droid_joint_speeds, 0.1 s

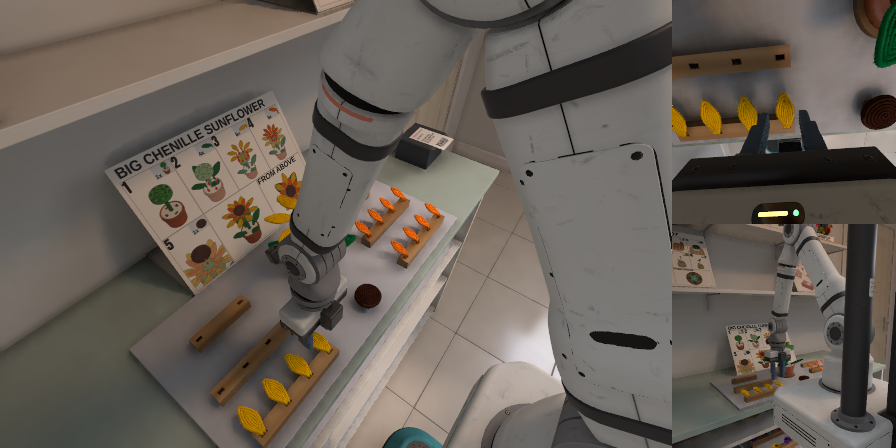R joints -1 29 135 0 15 1, 425 9 74, 0 0 -100, 2 -100 0, 37. Torso joints 581. Base. Camera 218 222 644, 43 -55 -71, -78 -63 2

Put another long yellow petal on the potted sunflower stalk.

[0.02, 0.05, -0.01, 0.01, -0.04, -0.02, 0.67, -0.001, 0.000, 0.000, 0.00]
